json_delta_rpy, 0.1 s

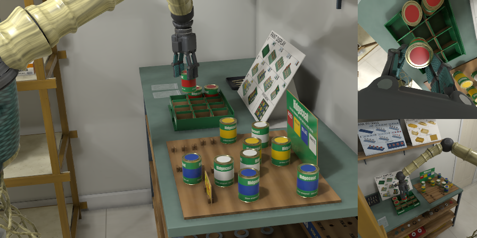R 863 36 1025, 0 -1 -100, 14 -99 1, 56. Base. Camera -255 -1405 1574, 55 74 -37, 79 -61 -5

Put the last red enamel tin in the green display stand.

{"arm": {"position": {"x": 3.7, "y": 20.2, "z": -0.2}, "rotation": {"roll": 0.0, "pitch": 0.0, "yaw": 1.0}, "grip": 0.39}}
